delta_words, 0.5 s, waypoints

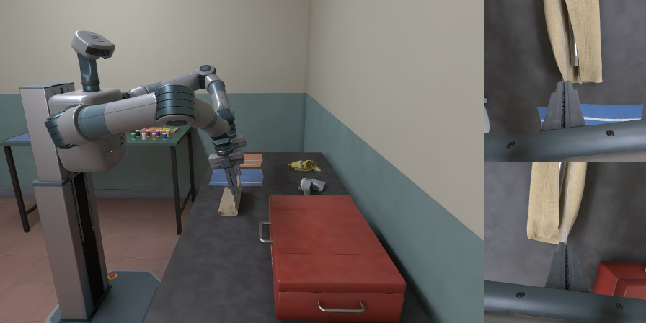R -33 525 1209, 21 98 4, 98 -20 -4, 2. L -25 525 1423, 20 98 -6, -98 20 4, 2. Base. Camera 625, 0 31 95, 100 1 0

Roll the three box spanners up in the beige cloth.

R left 32 down 8 away 1 tipright 5 close 1 L left 32 down 8 away 1 tipright 6 close 2 B500500500
